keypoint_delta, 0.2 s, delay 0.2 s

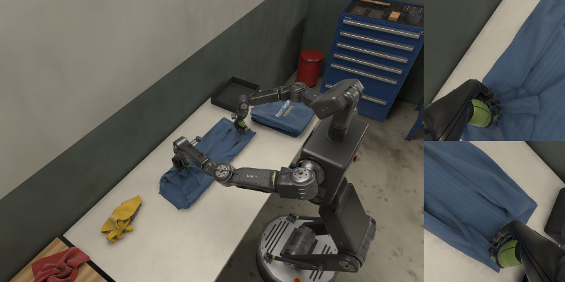R 131 1258 1244, 46 82 -34, -66 57 49, 1, tips 16 43 122, 21 58 125, 4 59 124, -12 55 122, -28 57 109. L -204 1237 970, 22 92 -31, 53 -38 -75, 1, tips 17 -42 122, 21 -57 125, 4 -58 124, -12 -55 122, -27 -57 109. Base. Camera 1294, -4 73 69, 100 6 0

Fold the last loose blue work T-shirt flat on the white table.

R512490491486517510450529538t499485502i500507501m500506502r500511500l500511500 L502499497503500494476512532t498515503i500491501m500492502r500489500l500489500 B500500500
